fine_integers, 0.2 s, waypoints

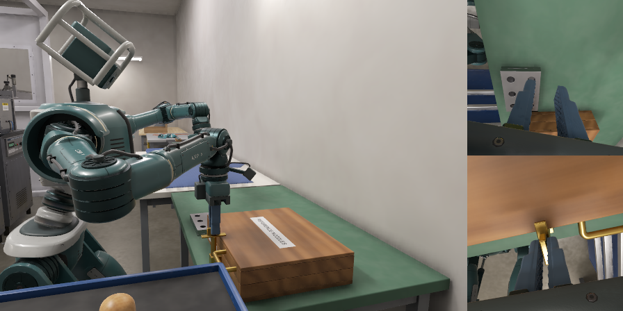R 384 -276 99, 0 0 -100, 12 -99 0, 8. L 406 148 172, 14 -24 -96, 99 -2 15, 24. Base. Camera 307 -991 387, 17 97 -15, 99 -17 1
38358,-27624,9932,-31343,-1885,-28,778,40618,14752,17214,20589,19868,-962,2425,0,0,0

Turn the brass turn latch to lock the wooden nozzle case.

38162,-27858,9932,-31404,-2164,-30,0,40598,14715,17282,20587,19864,-950,2425,2,-4,-2
